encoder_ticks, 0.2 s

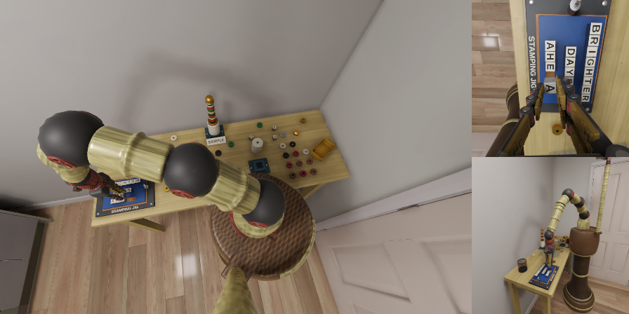R joints -27 49 17 82 -1 33 155, 611 289 122, -1 -2 -100, 79 -61 0, 21. Torso joints 547. Camera 21 150 1070, 26 -35 -90, -79 -62 1
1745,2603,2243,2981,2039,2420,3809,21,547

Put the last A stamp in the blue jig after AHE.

1743,2625,2250,2967,2031,2401,3849,14,548
